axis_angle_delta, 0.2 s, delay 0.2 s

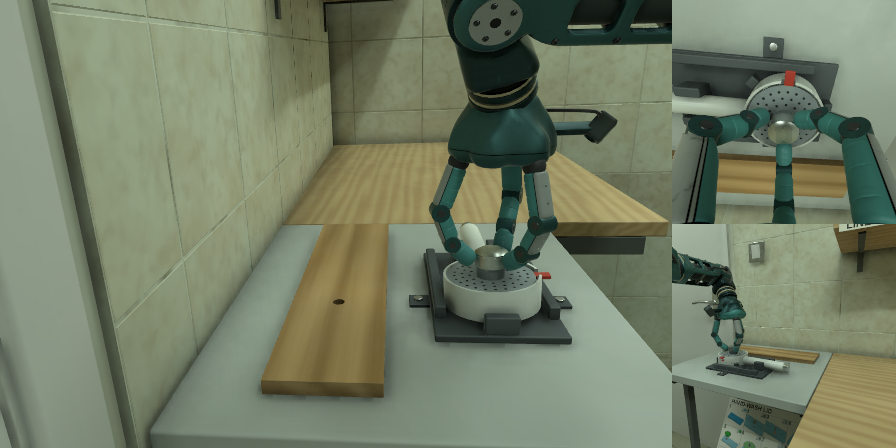R 384 50 869, 0 0 -100, 19 98 0, 33, tips 0 -26 152, 18 10 150, -24 14 152. Base. Camera 358 556 1064, 34 -88 -31, -94 -35 -4

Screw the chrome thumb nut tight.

position: -0.3 0.6 2.8; rotation: 0.08 -0.86 0.50 9.9; gripper: 7.1; thumb: 0.0 -1.8 0.1; index: 2.3 1.3 0.2; middle: -1.4 0.8 0.1
base: 0.0 0.0 0.0
